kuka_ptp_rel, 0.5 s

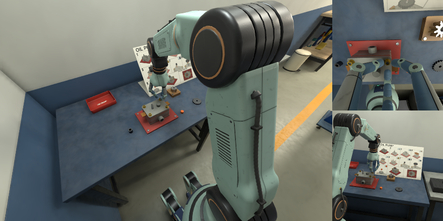R joints 9 13 92 3 64 111, 475 -73 108, 0 1 -100, -52 -85 -1, 21, tips 0 -18 147, 16 10 147, -16 9 147. Torso joints 157. Camera 47 168 554, 55 -36 -76, -55 -84 0

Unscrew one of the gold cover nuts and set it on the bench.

PTP_REL {A1 0.04, A2 0.98, A3 0.98, A4 0.27, A5 -1.65, A6 38.89}
GRIP(21.5)
